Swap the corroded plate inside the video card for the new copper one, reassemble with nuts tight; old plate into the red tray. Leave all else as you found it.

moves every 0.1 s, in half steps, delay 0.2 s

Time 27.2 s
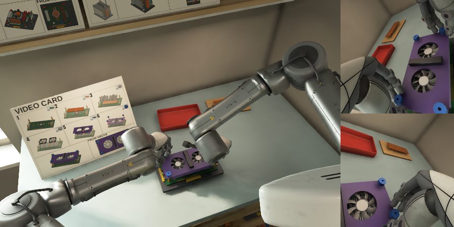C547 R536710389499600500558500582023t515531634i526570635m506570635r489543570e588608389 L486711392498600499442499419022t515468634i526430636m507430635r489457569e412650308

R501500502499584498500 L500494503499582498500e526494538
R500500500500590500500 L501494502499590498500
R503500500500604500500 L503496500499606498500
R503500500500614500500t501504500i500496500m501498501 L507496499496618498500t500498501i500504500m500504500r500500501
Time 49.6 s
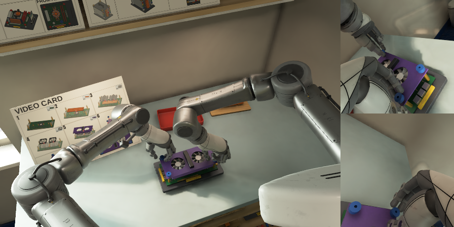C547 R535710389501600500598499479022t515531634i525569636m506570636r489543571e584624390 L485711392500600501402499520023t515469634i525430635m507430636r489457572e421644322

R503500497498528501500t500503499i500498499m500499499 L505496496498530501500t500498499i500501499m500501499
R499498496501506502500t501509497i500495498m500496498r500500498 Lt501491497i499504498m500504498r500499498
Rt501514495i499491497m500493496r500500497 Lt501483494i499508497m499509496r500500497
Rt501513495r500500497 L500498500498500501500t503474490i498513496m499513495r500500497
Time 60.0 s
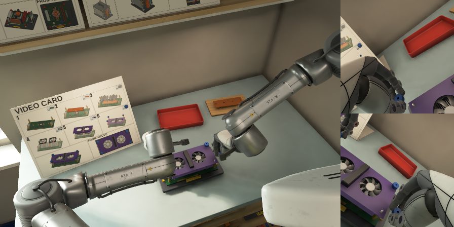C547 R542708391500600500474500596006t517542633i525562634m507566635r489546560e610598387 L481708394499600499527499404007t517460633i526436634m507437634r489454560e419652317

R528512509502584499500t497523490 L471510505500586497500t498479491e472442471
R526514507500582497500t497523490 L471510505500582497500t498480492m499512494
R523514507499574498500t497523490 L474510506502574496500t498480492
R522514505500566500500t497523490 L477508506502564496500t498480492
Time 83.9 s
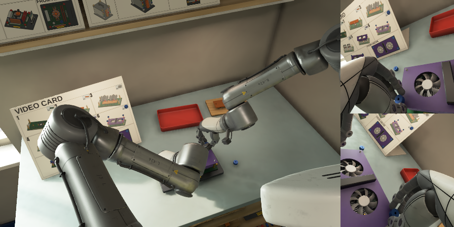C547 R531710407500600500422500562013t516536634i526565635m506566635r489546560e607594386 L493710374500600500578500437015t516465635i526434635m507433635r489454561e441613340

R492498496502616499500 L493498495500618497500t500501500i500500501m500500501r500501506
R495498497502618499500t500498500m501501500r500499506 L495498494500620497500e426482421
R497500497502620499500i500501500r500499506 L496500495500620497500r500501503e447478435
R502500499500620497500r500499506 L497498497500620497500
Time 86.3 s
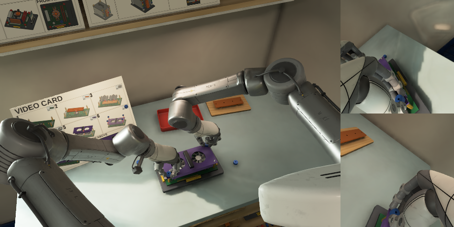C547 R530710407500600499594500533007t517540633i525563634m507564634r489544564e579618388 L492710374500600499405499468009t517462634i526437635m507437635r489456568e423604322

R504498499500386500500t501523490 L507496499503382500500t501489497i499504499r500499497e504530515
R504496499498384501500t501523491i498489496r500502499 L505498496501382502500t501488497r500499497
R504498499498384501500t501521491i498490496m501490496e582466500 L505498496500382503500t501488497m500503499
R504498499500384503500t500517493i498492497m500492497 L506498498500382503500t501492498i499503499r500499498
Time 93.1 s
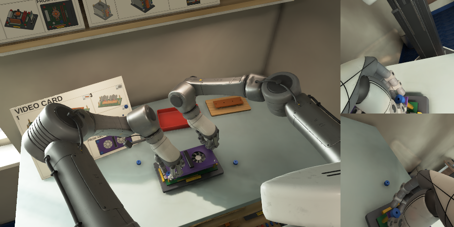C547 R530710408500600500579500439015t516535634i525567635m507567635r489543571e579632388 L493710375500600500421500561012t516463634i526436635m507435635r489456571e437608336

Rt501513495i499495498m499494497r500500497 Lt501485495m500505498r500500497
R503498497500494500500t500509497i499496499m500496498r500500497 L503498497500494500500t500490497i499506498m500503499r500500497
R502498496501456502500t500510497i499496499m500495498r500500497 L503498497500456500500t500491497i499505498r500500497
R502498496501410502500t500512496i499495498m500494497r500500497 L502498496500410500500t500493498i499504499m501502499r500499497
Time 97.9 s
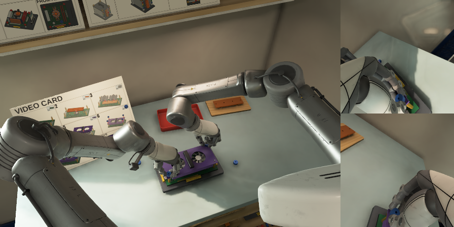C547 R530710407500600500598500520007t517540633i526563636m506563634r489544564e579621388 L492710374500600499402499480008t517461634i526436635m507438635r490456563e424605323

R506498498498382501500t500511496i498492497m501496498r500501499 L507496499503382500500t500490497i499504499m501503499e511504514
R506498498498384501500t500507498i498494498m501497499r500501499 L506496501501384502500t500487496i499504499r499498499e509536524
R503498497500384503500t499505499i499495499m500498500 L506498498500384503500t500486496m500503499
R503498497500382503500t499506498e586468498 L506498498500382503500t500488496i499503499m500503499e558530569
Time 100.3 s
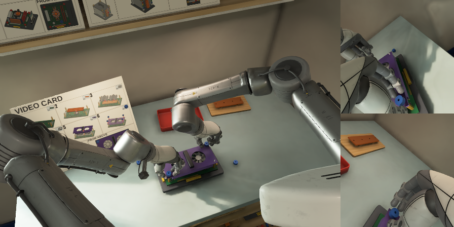C547 R530710407500600500596500529024t515531634i525571635m507571635r489544571e580621389 L493710374500600501404500471023t515469634i526430635m507429635r489457571e425601323

R503498500500606500500i500495500m500496500 L500500500497606503500m500504500e556548560
R504500499499564498500i500495500m500496500 L502500499497562503500t501496500i500504500m500504500
Rt500503500i500495500m500496500r500499501 Lt501496500i500504500m500504500
Rm500496500 L502498496498504501500i500504500m500504500
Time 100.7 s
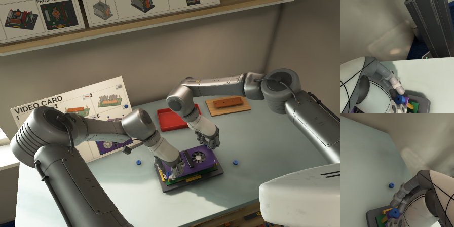C547 R530710407500600500584500446017t516534634i526567635m507568635r489544571e578630388 L492710374501600501416500554016t516465634i526433635m507432635r489457571e435608334

Rt500503501m500496500 Lt500494498i499502499m500502499
Rt500499500m500499500 Lt501484494i498506497m499505497r500500497
Rt501510497i498493498m500496498r500501498 Lt503474489i498510496m499510495
Rt502518493i498490496m500492496r500500497 Lt502475489i498511496m499511495r500500497
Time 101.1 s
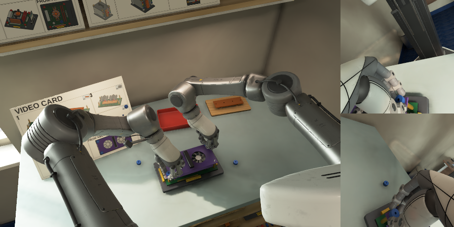C547 R530710407501600500579499439012t516536634i526563636m507564636r489543572e579632388 L493710374500600500421500562011t516463634i526436635m507436635r489457571e437609336

R500498497501470502500t501516494r500500497 L502498496500468500500t502476490i498512496r500500497
R500498497501422502500t501516494i498490496m499492496r500500497 L502498496500420500500t502477490r500500497
R499496496500392500500t501517494m499491496r500500497 L502496496502392499500t502477490r500500497
R499496496500382500500t501519493i497488496m499490496r500500497e495442497 L502496496502384499500t502476490r500499497
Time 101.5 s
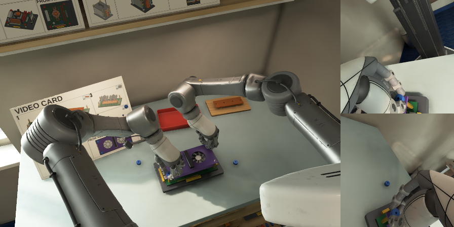C547 R530710407500600500584500446008t517539633i526562635m507563635r489543569e578631388 L492710375500600500416500554007t517460633i525436635m506437634r489456567e435609334

R502498496500382500500t502522491i497486495m500490495r500500497 L505496496502382499500t501476490r500499497
R505498496500382500500t502522491i497485494m500489495r500501497 L506496498502382499500t501476490r500499497
R503498497500382500500t501522491r500501497 L506498498502382499500t501476490
R504498499500382500500t501522491r500501497 L507496499503382500500t501476490r500499498
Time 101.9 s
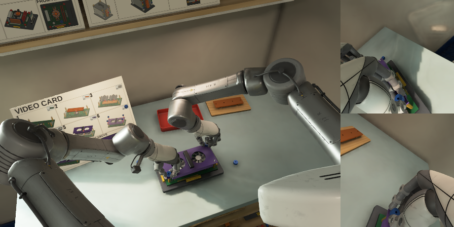C547 R530710407500600500596500529007t517539633i526562636m506562635r489543565e578618388 L492710374500600499404500471007t517460633i525437635m506438634r489456563e423604322

R506498498500384500500t501521492i496487495r500501498 L508496501501384502500t501476490e511520520
R506498498500384503500t501520492i497488495m500490495 L506498501501382502500t501475490r500498499
R503498497500382503500t501519493m500491496r500502499e580460500 L504498499500382503500t501474489m500508496
R506498498498382501500t500518493i498489495m499492496 L507498499500382503500t501475489
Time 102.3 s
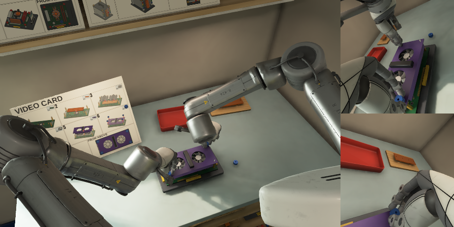C547 R530710407501600500537500593006t517539633i526561635m507562634r489545561e588607388 L493710374501600499463500407007t517461634i525438634m506439634r489455561e423602321

R506498498498384501500t500517493i497490496 L506498501501384504500t500476490e583524577
R503498497500386503500t500517494 L506498501501388504500t500476490e586518572
R504496499500414503500t500519493i497488496 L504498499501414504500t500476490
R503496500500460503500t501522491i497487495m500490496 L503498497500458503500t500476490
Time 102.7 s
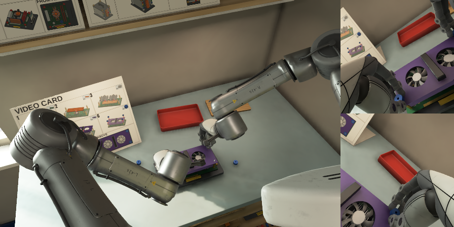C547 R530710406502600500451501587007t517539633i526561635m506562634r489547560e605599388 L493710374502600499549499413006t517460633i525437635m506438634r489453560e434608334

R499496498t501522491i497485494 L502496499500490503500t500477490
R500494497498500501500t501522491i497486494 Lt499477490i498512495
R502492496t500521492 L502494499t499477490
R502492499t500519492i497487495m500491496 L502492499t499477490
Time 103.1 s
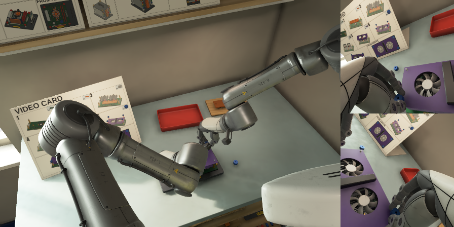C547 R531710407501600500421500561006t517539633i526562635m506562634r489547560e608594386 L493710374501600500579499439006t517460633i525437635m506437634r489453560e442610340

R500494497t500519493i497488495m500492496 L500492497t499477490
R500496497t500518493m500493496 Lt499477491
Rt499517494i497489496 Lt499477491
Rt499517494 Lt499477491
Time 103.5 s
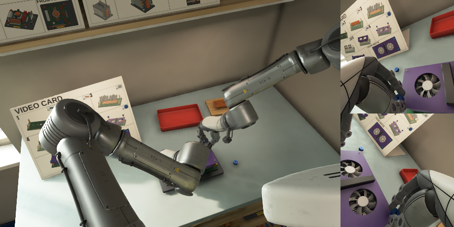C547 R531709407500600500421500562006t517539633i526561635m506562635r489547560e608593386 L494709374500600500579500439006t517459633i526437635m506437634r489453560e443609340

Rt499518493 Lt498477490
Rt499519493i497488495 Lt498477490
Rt499519493 Lt498477490
R499500496t499520492i498487495m500492497 L499500498t498477490
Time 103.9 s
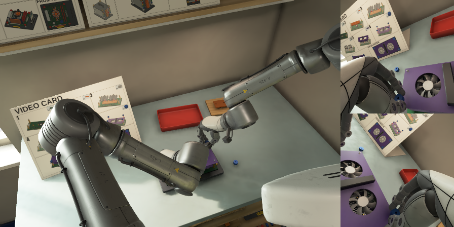C547 R531708407500600500421500562007t517539633i526561635m506562634r489547560e608593386 L494709374500600500579500439006t517459633i526437635m506437634r489453560e443609340

Rt499521491m500492496 Lt498478490
Rt499521491 Lt498478490
Rt499520492 Lt497478490
R500498497t499519492 Lt497478491
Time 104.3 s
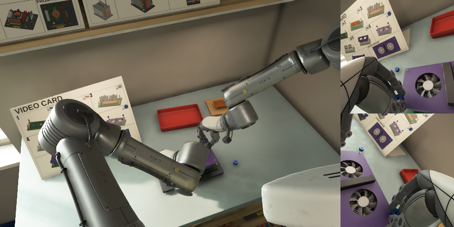C547 R531709407500600500421500562006t517539633i527561635m506562634r489547560e608593386 L493709374500600500579500439006t517459633i526437635m506437634r489453560e443610340

R500496497500502500500t499520492i496486494m500491496 L500496497500502500500t497478491
R504490505500514500500t499520492i496487494 L498490494500516500500t497478491
R509484514500532500500t498520492 L494486492500536500500t497478491e474482477
R515488524500554500500t498520492 L490490488500558500500t497478491e450482461
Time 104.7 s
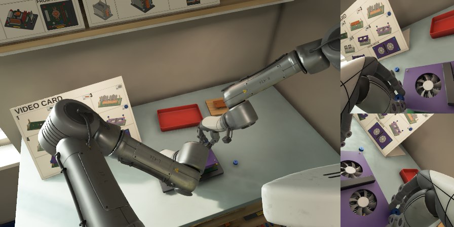C547 R531708407500600500422501562006t517539633i527561635m506562634r489547560e608593386 L493709374500600500579500438006t517459633i526437635m506437634r489453560e442609340

R519496533502574499500t499521492i497486495 L487494484500578500500t497478491e428488443
R520502538502582499500t499522491i497486494 L483498483500586497500t496478491e422492429
R520506540502584499500t498522491 L482500481500588497500t496478491e421492422
R520510540502584499500t498521492 L482502481500590497500t496478491e429494419
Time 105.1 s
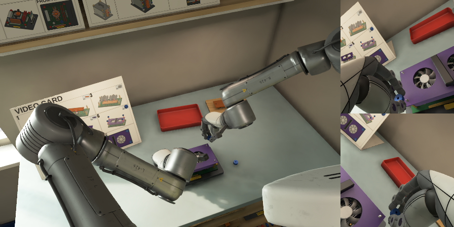C547 R534706412500600499451501587006t517539633i526561635m506562634r489547560e609595387 L492707372499600499547500412006t517459633i526437635m506437634r489453560e433606332

R521510539502586499500t498521492 L482504481500590497500t496478491e440492423
R524512540502586499500t498521492 L482504481500588497500t496478491e453492433
R523514541502584499500t498521492i496487495 L484504480500588497500t496478491e470492450
R523516541500586497500t498521492 L481508480499590498500t496478491
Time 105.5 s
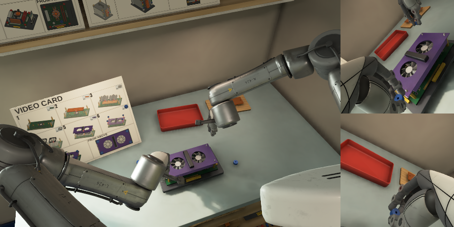C547 R538708422499600499514501599006t517539633i527561635m506562634r489547560e601601388 L488708369499600500480500402006t517459633i526437635m506437634r489453560e418603316

R523518541500586497500t498521492 L478510479499588498500t496478491
R524522540502584499500t498520492m500492497 L478512476499588498500t495478491
R524524540500584500500t497520492 L476518473499588498500t495478491
R524530540500582500500t497520492 L472530469497586500500t495478491i497513495
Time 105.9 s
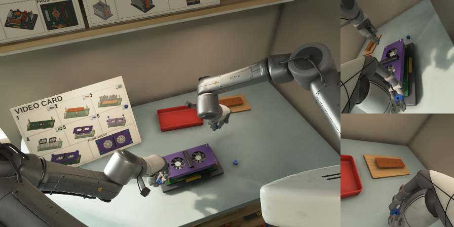C547 R542711430500600500565500576006t517539633i526561635m506562634r489547560e592611390 L484709365499600500429500430006t517459633i526437635m506437634r489453560e414601308

R524536540502580499500t497519492 L468544467497580500500t495478491e502552524
R520542530502564499500t497518493i497487495m501493497 L474556475497554500500t495478491e493574516
R512542518503544500500t497518494 L483560483497526500500t495478491i498513495
R506534508503522500500t496518494 L494544489t495478491
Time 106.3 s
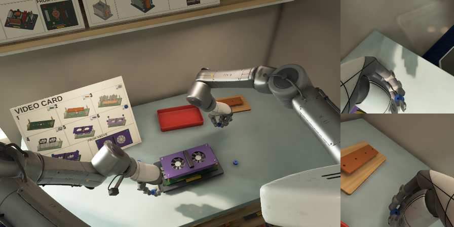C547 R548719440500600499599500514006t517539633i526561635m506562635r489547560e582629389 L477716358500600501400500495006t517460633i525437635m506437634r489453560e414607310

R506522501t497514495i498491496m500495497 L501526494t495483493i499510496m500507497
R506510498t499505498i500497499m500498499 L503512497t498494498i499503499m500502499
R504504499t500500499i500501500m499500500 L504504499t500501500i499500500m500499500
Ri500501500m500501500 Li499499500
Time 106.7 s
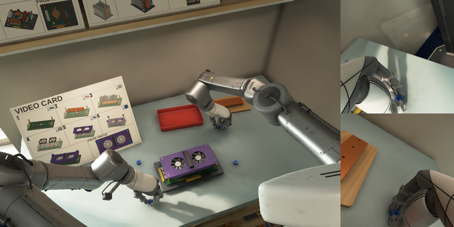C547 R549727443500600499600500492007t517538634i525561635m507562635r489547560e576641386 L475727355501600500400501507006t517460633i526437635m506437634r489453560e413616312

Rt500500499i500501500m500501500 Li500499500m500499500
Ri500501500m500502500 Lt500500499i500499500m500499500
Rt500498500i500503500m500503500 Lt500502500i500497500m500497500
Rt499493501i500510500m500509500r500499503 Lt499509500i500492500m500492500r500501503
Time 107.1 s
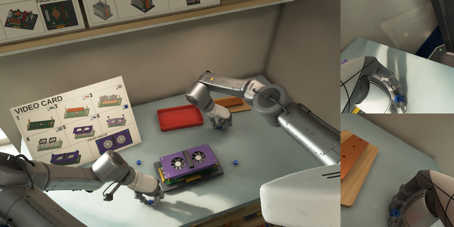C547 R549727443500600500600500493011t516536633i526563635m507563635r489547560e575641386 L475727355500600500400500507010t517462633i525435635m506436634r489453560e413617312

Rt498489501i500515500m500513500r500499506 Lt498511501i500489500m501489501r500503506
Rt499492501i499514500m500508501r500499506 L502498499i500493501m501493501r500503507
Rt499495501i499510500r500499506 Li500498501r500502507
Ri500504500r500498505 Li500501500
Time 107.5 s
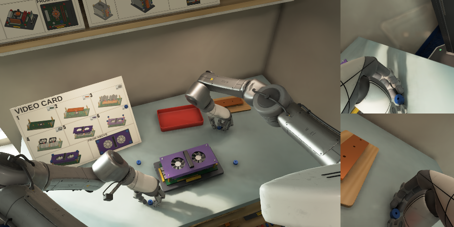C547 R549727443500600500600500493025t515530633i526571635m507572635r489546563e575641386 L475728356500600500400500506025t515469633i525427635m506428635r489455563e413617312

Rr500498504 Lr500500503
Rt500501500i501497500
L503500500r500500501
Ri500496501
